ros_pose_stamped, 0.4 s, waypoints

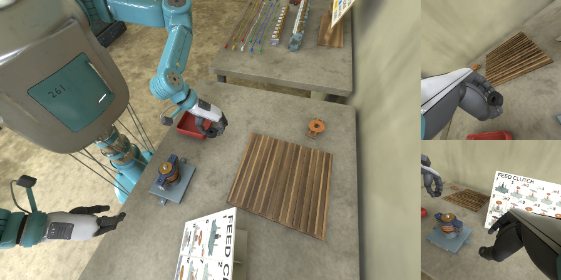R 454 -229 150, -5 50 -87, 99 14 2, 22, tips 15 21 124, 16 73 125, 6 44 75. L 550 126 121, -1 -1 -100, -88 -47 1, 30, tips 15 -23 124, 21 -69 125, 4 -67 125. Base. Camera 769 -185 638, -33 45 -83, 87 48 -9
right_pose: {position: {x: 0.4543, y: -0.2286, z: 0.1505}, orientation: {x: -0.632, y: -0.730, z: -0.176, w: 0.190}}
right_gripper: {position: 0.0219}
right_thumb: {thumb_x: 0.0152, thumb_y: 0.0212, thumb_z: 0.1239}
right_index: {index_x: 0.0157, index_y: 0.0728, index_z: 0.1254}
right_middle: {middle_x: 0.0062, middle_y: 0.0436, middle_z: 0.0746}
left_pose: {position: {x: 0.5501, y: 0.1257, z: 0.1214}, orientation: {x: 0.857, y: -0.515, z: -0.001, w: 0.005}}
left_gripper: {position: 0.0298}
left_thumb: {thumb_x: 0.0151, thumb_y: -0.0232, thumb_z: 0.1241}
left_index: {index_x: 0.0211, index_y: -0.0691, index_z: 0.1252}
left_middle: {middle_x: 0.0037, middle_y: -0.0669, middle_z: 0.1251}
base: {forward: 0.0000, left: 0.0000, turn_left: 0.000}

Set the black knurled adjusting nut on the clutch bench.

right_pose: {position: {x: 0.4539, y: -0.2285, z: 0.1505}, orientation: {x: -0.632, y: -0.730, z: -0.176, w: 0.189}}
right_gripper: {position: 0.0223}
right_thumb: {thumb_x: 0.0153, thumb_y: 0.0209, thumb_z: 0.1240}
right_index: {index_x: 0.0156, index_y: 0.0730, index_z: 0.1254}
right_middle: {middle_x: 0.0069, middle_y: 0.0437, middle_z: 0.0743}
left_pose: {position: {x: 0.5744, y: 0.1893, z: 0.0641}, orientation: {x: 0.822, y: -0.570, z: -0.001, w: 0.002}}
left_gripper: {position: 0.0157}
left_thumb: {thumb_x: 0.0168, thumb_y: -0.0460, thumb_z: 0.1174}
left_index: {index_x: 0.0205, index_y: -0.0545, index_z: 0.1214}
left_middle: {middle_x: 0.0045, middle_y: -0.0609, middle_z: 0.1229}
base: {forward: 0.0005, left: -0.0003, turn_left: 0.000}
